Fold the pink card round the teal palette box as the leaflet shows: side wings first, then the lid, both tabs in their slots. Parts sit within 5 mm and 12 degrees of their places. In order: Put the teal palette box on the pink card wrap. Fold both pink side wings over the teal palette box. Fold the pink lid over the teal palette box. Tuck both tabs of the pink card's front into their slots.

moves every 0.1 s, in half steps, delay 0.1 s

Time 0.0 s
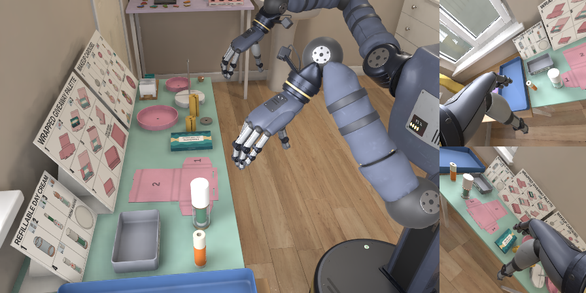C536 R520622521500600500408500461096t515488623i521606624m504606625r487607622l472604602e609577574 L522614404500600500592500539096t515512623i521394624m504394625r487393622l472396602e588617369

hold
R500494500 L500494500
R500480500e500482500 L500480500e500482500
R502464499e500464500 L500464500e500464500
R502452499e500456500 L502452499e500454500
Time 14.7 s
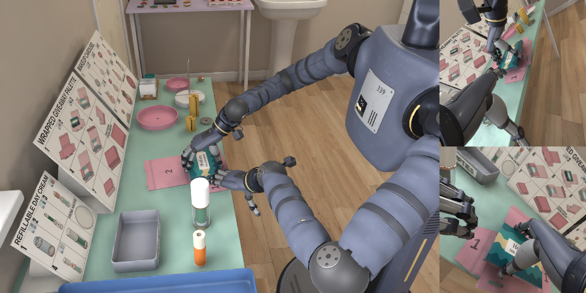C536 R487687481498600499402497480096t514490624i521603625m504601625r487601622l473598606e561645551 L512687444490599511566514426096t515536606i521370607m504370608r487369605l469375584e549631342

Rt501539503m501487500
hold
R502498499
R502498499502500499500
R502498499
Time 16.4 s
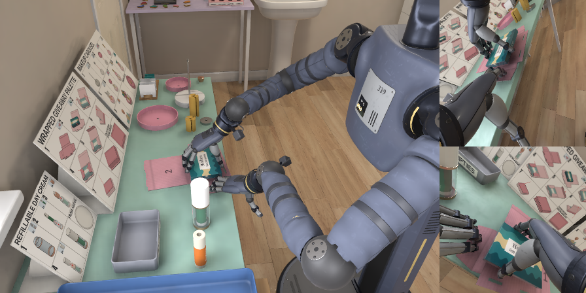C536 R488686480498600499402498480096t515490624i521603625m504601625r488601622l473598606e561645551 L513698450496600505573506432096t515536606i521369607m505367606r487369605l469375584e548638352

L486504469499502498500i500502501
L486502469m498505504
L491490480497500497500m498505504e492478488
L499476492499500498500m498506503e488476492
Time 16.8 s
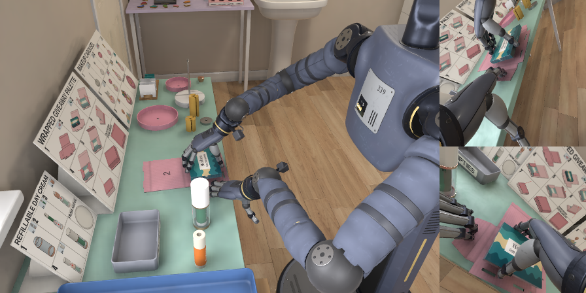C536 R487687480498600499402498480096t515490624i521603625m504601625r488601622l473598606e561645551 L510697443495600505572507431096t515536606i521370607m505368607r487369605l469375584e549635347

L509462500507506506500e503484481
L518456501512510512500i500499500m500499499
L514470498509508509500m501497498
hold
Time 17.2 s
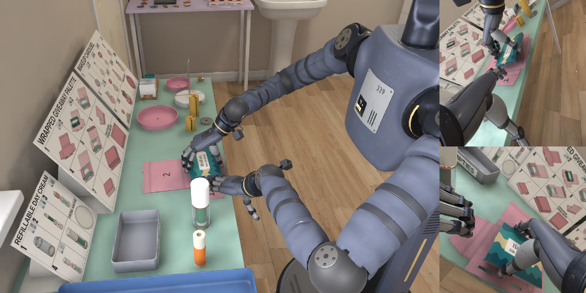C536 R487687481498600499402498480096t515490624i521603625m504601625r488601622l473598606e561644551 L512690443491599509569513428096t515536606i521371607m503373610r487369605l469375584e550633343

hold
hold
hold
L502498499
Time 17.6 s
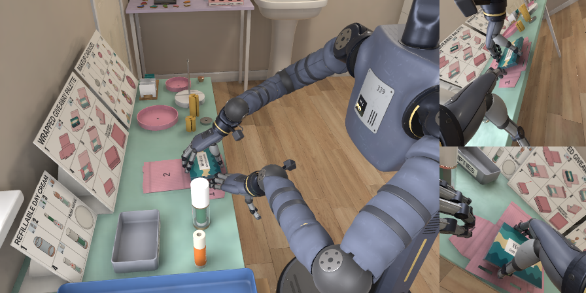C536 R487687480498600499402498480096t515490624i521603625m504601625r488601622l473598606e561645551 L512689443490599510567514428096t515536606i521370607m504370608r487369605l469375584e551632342

L502498499
L503498501
hold
hold
hold
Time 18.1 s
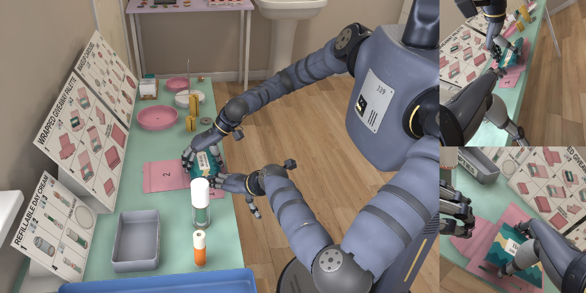C536 R487687480498600499402498480096t515490624i521603625m504601625r488601622l473598606e561645551 L513689443490599510567514428096t515536606i521370607m504370608r487369605l469375584e551632342

R507508492500506500500
R513520485500510500500
R510522487500508500500
R502516495
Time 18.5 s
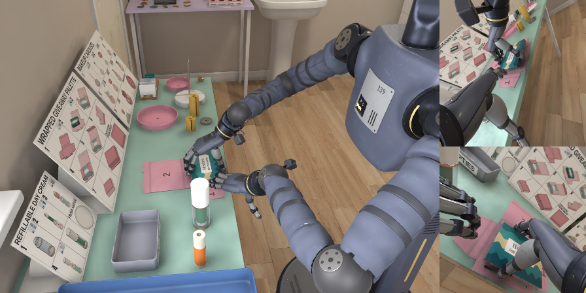C536 R489690478498600499401498484096t515490624i521603625m504601625r488601622l473598606e562647549 L513689443490599510567514428096t515536606i521370607m504370608r487369605l469375584e551632342

R502510499
hold
hold
R500504500t499519503i499491502m500493500r500496501
R500506500t500499500i500499500m500499500r500499500
